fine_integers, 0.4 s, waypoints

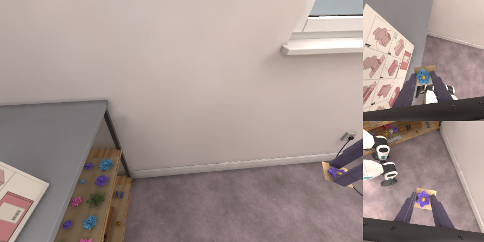R 365 -400 141, 9 19 -98, 89 -45 0, 41. L 292 356 283, 26 -12 -96, 37 -90 22, 41. Base. Camera 155 -4 499, 76 -3 -65, -4 -100 0
36546,-39952,14067,-25653,-15870,-2691,4076,29180,35602,28323,28832,5972,3523,4122,0,0,0

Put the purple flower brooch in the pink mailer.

36527,-39930,14099,-25642,-16032,-2714,3811,29183,35586,28358,28832,5989,3434,3939,-11838,-189,341
